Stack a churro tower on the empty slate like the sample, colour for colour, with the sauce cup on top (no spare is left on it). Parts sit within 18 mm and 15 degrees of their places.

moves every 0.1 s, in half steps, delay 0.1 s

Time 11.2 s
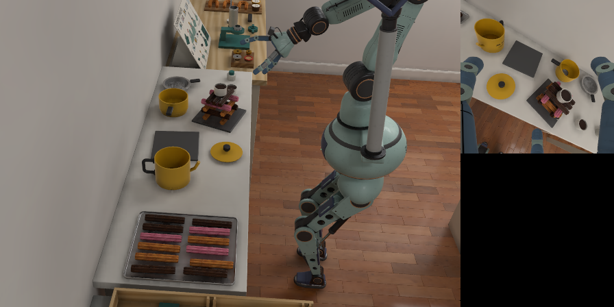C538 R533700643421562496500507600142t500418647i571541647m429541647e662631654

hold
B500501500
B501504500
B502507500
B502511500
B503515500
B504519500
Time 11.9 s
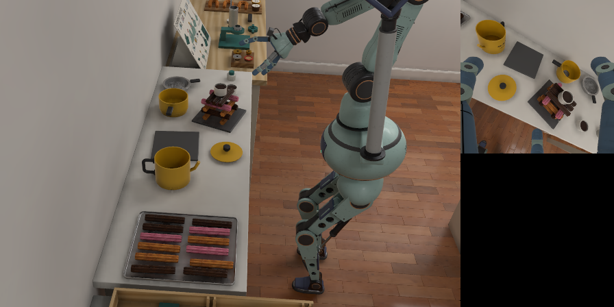C538 R532700639421562496500507600142t500418647i571541647m429541647e660631649

B504522500
B505525500
B506527500
B506529500
B506532500
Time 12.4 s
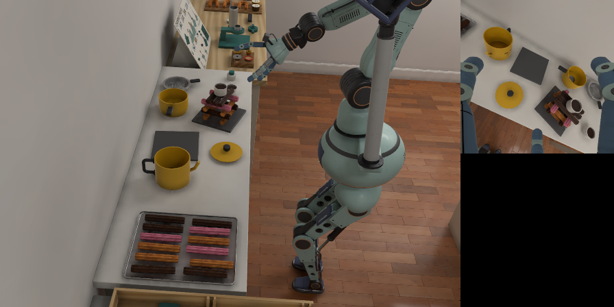C538 R527700628421562496500507600142t500418647i571541647m429541647e656631640

B507535500
B507536500
B507537500
B508537500
B508538500
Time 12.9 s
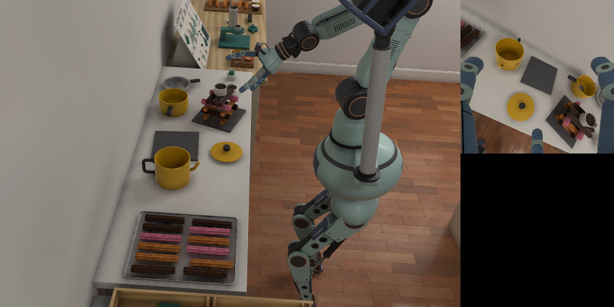C538 R519700610421562496500507600142t500418647i571541647m429541647e648631622

B508538500
B508538500
B507538500
B507538500
B507535500
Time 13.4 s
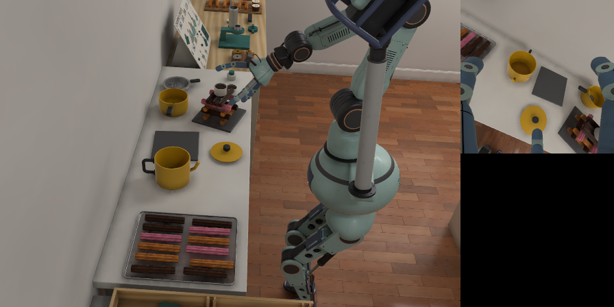C538 R511700591421562496500507600142t500418647i571541647m429541647e640631602

B507533500
B506531500
B506529500
B506527500
B505524500
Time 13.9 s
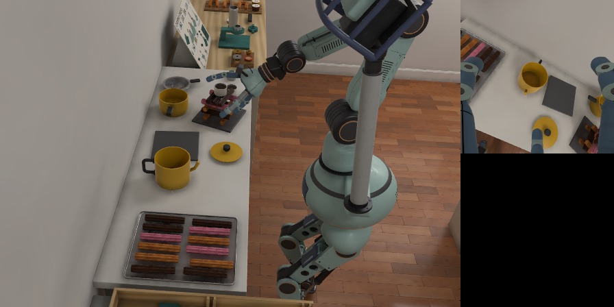C538 R503700572421562496500506600142t500418647i571541647m429541647e632631583

B504521500
B503518500
B503515500
B502511500
B501507500
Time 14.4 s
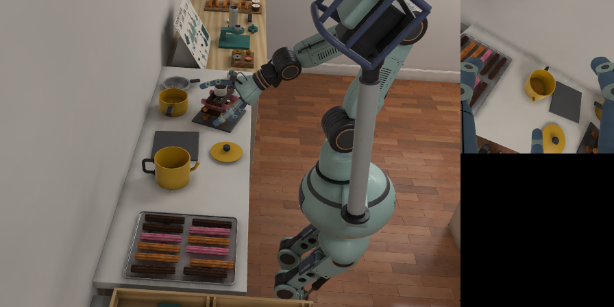C538 R500700564421562496500506600142t500418647i571541647m429541647e629631575

hold
hold
hold
hold
hold
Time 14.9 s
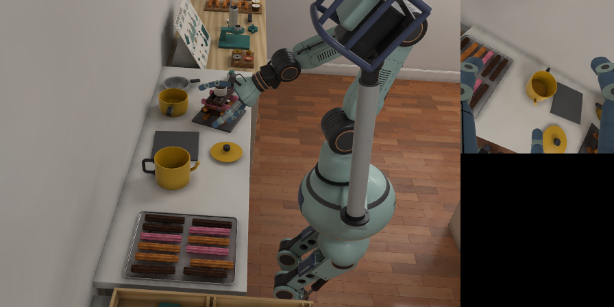C538 R499700562421562496500507600142t500418647i571541647m429541647e628631573

R497512484500500492500t500509500i492495500m508495500
R492528467499500484500t500512500i490494500m510494500
R487544452499500475500t500511500i491495500m509495500
R486556440499500469500t500508499i491495499m509495499
R485564431498500467500t500506500i491495500m509495500
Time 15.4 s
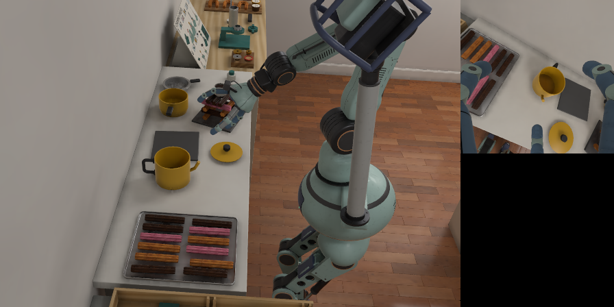C538 R497707554431572496502507600123t500431647i560535647m440535647e614628576

R485570429498500467500t500505500i491495500m509495500
R487576431500500466500t500506500i490494500m510494500
R489580430500500466500t500507500i490494500m510494500
R490580434500500466500t500508500i490494500m510494500
R493582435499500469500t500508500i490494500m510494500
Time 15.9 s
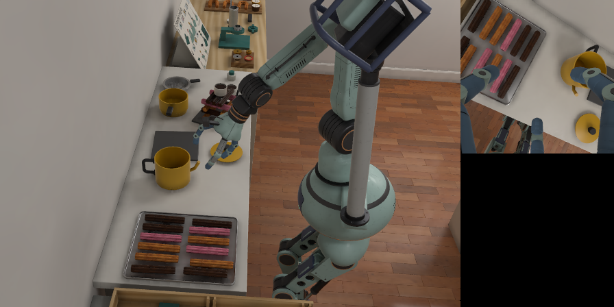C538 R495726538454589497504506600096t500440647i547527647m453527647e591627571

R493584437500502471500t500508500i490494500m510494500
R496584439501502470500t500508500i489494500m511494500
R497584440502500472500t500508500i489494500m511494500
R498584444500500473500t500511500i489494500m511494500
R498578451499500475500t500512500i495497500m505497500
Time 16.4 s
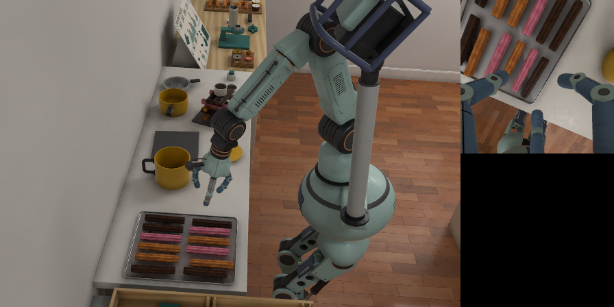C538 R494749520481598499507502600065t500452647i532518647m468518647e564635556

R499574456500500479500t500512500i495497500m505497500
R500560465502500485500t500513500
R501540475501502489500t500502500i495497499m505497499
R502520487500500494500t500503499i494496498m506496498
Rt500502499i498499499m502499499
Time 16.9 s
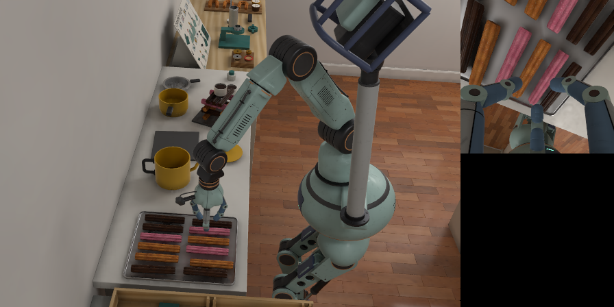C538 R494767509500600501508499600040t500468647i522513647m478513647e547647544

Rt500506499i497498499m503498499
Rt500503500i503502501m497502501
R500504500t500501500i499500500m501500500
R499526498t500500501i503502501m497502501
R501548498
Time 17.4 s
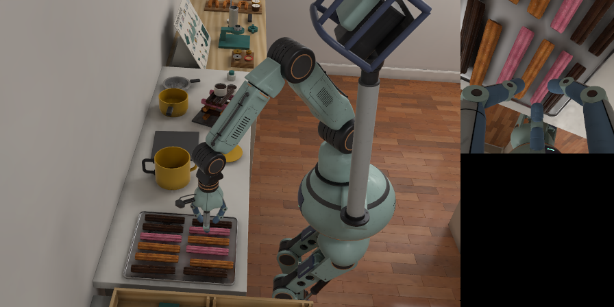C538 R494768509500600500507500600034t500473646i521512646m479512646e546648543

R503558497
R503558497
R501546498
R502534499
R500518500
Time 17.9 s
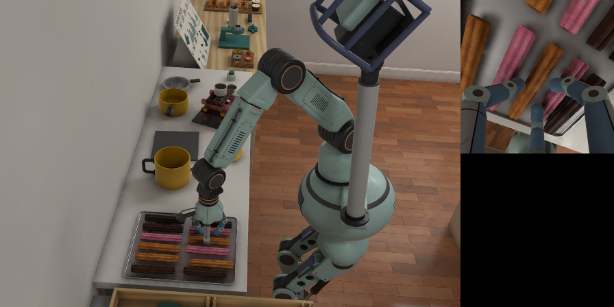C538 R494782508500600500507500600037t500473647i523513647m477513647e540655540

hold
hold
Rt500506500i496498500m504498500
hold
Rt500506500i496497500m504497500
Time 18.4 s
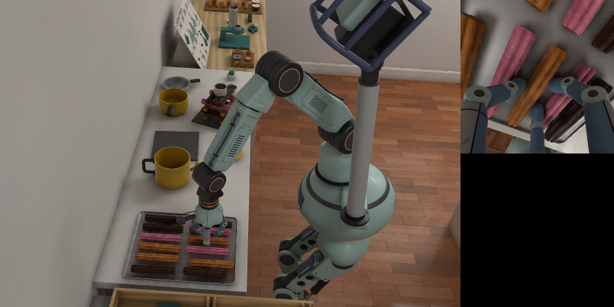C538 R494783508500600500507500600034t500475647i522513647m478513647e539655539

Rt500500499i495497500m505497500
Ri495496499m505496499
Rt500505498i497497498m503497498
Rt500509498i495497497m505497497
R500498500
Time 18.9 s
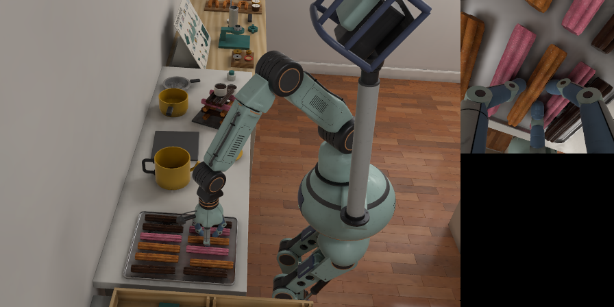C538 R494783508500600500507500600028t500476647i518511646m482511646e539655539

R500492500
R500474500
R499454504
R493436525
R487430548
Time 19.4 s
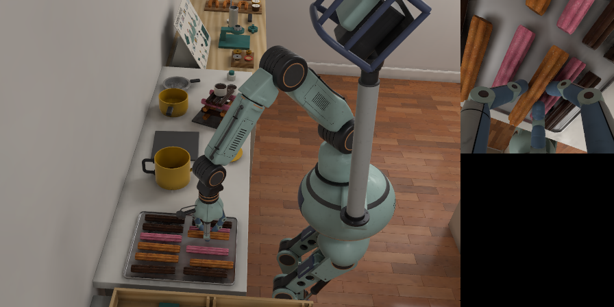C538 R494776509500600500507500600026t500478647i517512646m483512646e542652541

R481436568500498500500
R477444584
R474456594500498500500
R475464595
R473470598500498500500
